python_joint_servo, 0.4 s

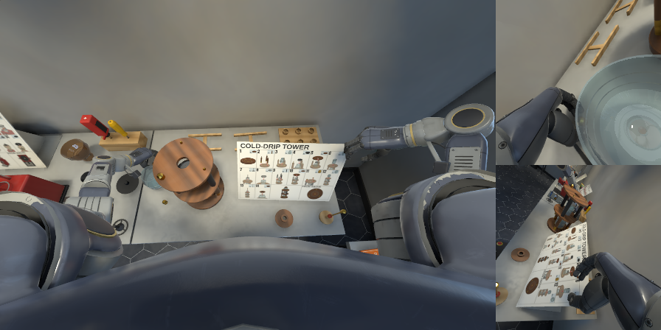R joints 99 49 -72 97 90 -101 -75, 334 -368 312, 2 5 -100, 34 94 5, 33, tips 15 23 124, 24 70 125, 7 70 125, -10 40 66, -22 39 59. L joints 56 42 -57 19 95 -49 -100, 487 445 16, 5 -2 -100, -86 50 -5, 27, tips 15 -26 124, 23 -67 126, 6 -67 125, -10 -40 66, -21 -39 60. Torso joints 770. Base. Head -3 66. Camera 92 -3 828, 41 -2 -91, -5 -100 0
right.servo_j([1.723, 0.859, -1.256, 1.685, 1.566, -1.757, -1.311])
right.gripper.move(0.033)
right.move_thumb(0.015, 0.023, 0.124)
right.move_index(0.024, 0.070, 0.125)
right.move_middle(0.007, 0.070, 0.125)
right.move_ring(-0.010, 0.040, 0.066)
right.move_little(-0.022, 0.039, 0.059)
left.servo_j([0.980, 0.737, -0.997, 0.331, 1.663, -0.856, -1.746])
left.gripper.move(0.027)
left.move_thumb(0.015, -0.026, 0.124)
left.move_index(0.023, -0.067, 0.126)
left.move_middle(0.006, -0.067, 0.125)
left.move_ring(-0.010, -0.040, 0.066)
left.move_little(-0.021, -0.039, 0.060)
torso.move(0.770)
base.move(0.000, 0.000, 0.000)
head.move(-0.051, 1.150)

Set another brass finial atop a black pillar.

left.servo_j([0.980, 0.737, -0.996, 0.331, 1.664, -0.856, -1.747])
left.gripper.move(0.013)
left.move_thumb(0.015, -0.032, 0.124)
left.move_index(0.023, -0.058, 0.126)
left.move_middle(0.006, -0.060, 0.125)
